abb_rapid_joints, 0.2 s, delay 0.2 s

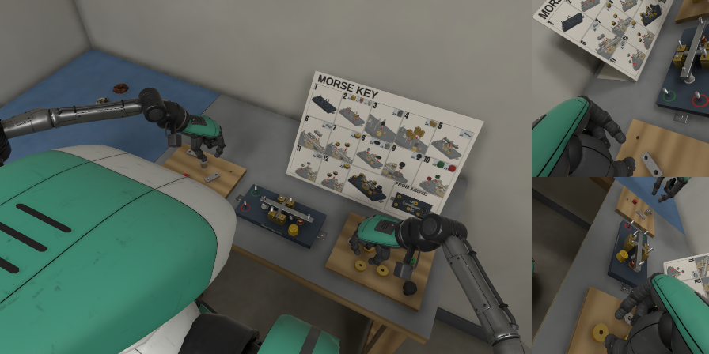R joints 73 76 -77 109 111 -59 -53, 431 -240 77, 0 0 -100, 23 97 0, 10, tips 16 29 124, 15 65 125, 6 43 74, -10 40 66, -21 39 59. L joints 105 68 -107 109 91 -44 0, 510 214 115, 2 -1 -100, -76 65 -2, 10, tips 15 -29 125, 15 -64 125, 6 -44 74, -10 -40 66, -21 -39 60. Torso joints 280. Base. Camera -45 -220 849, 58 28 -77, 44 -90 1
T_ROB_R: MoveAbsJ [73.1,75.6,-76.7,108.7,111.2,-59.1,-53.2], vmax, fine, tool0;
T_ROB_R: g_MoveTo 10.5;
T_ROB_R: Set_thumb [15.6,28.8,123.8];
T_ROB_R: Set_index [15.5,65.4,125.3];
T_ROB_R: Set_middle [6.1,43.2,74.1];
T_ROB_R: Set_ring [-10.1,40.3,65.9];
T_ROB_R: Set_little [-21.5,39.3,59.2];
T_ROB_L: MoveAbsJ [104.8,68.1,-106.7,108.9,90.8,-43.6,-0.4], vmax, fine, tool0;
T_ROB_L: g_MoveTo 9.6;
T_ROB_L: Set_thumb [14.8,-29.4,124.5];
T_ROB_L: Set_index [15.1,-64.4,125.5];
T_ROB_L: Set_middle [6.3,-43.6,74.3];
T_ROB_L: Set_ring [-10.0,-40.0,65.9];
T_ROB_L: Set_little [-21.4,-39.3,60.0];
Set_torso [280.0];
Set_base [0.0,0.0,0.0];

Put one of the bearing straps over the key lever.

T_ROB_R: g_MoveTo 10.6;
T_ROB_R: Set_thumb [15.4,28.6,123.9];
T_ROB_R: Set_index [15.4,65.0,124.9];
T_ROB_R: Set_middle [6.0,43.3,74.3];
T_ROB_R: Set_ring [-10.2,40.3,65.1];
T_ROB_R: Set_little [-21.2,39.1,58.7];
T_ROB_L: MoveAbsJ [103.9,68.5,-109.5,111.8,76.6,-41.6,19.6], vmax, fine, tool0;
T_ROB_L: g_MoveTo 8.8;
T_ROB_L: Set_thumb [15.0,-29.5,124.5];
T_ROB_L: Set_index [15.0,-64.0,125.4];
T_ROB_L: Set_middle [6.2,-43.7,74.5];
T_ROB_L: Set_ring [-10.0,-40.0,65.7];
T_ROB_L: Set_little [-21.1,-38.9,59.5];
Set_base [0.1,0.2,0.0];
